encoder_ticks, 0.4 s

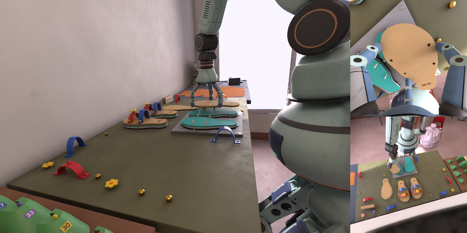R joints 34 20 128 10 24 110, 290 -214 69, 0 -1 -100, -90 -44 0, 121, tips 0 -69 147, 61 34 146, -58 33 146. Torso joints 261. Base. Camera 161 571 254, 33 -90 -29, -94 -32 -8
2435,2278,3508,2167,2323,3305,121,0,-69,147,61,34,146,-58,33,146,261,0,0,2048

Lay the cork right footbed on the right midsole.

2393,2277,3521,2171,2312,3254,106,0,-63,148,48,28,148,-47,29,147,261,0,0,2048
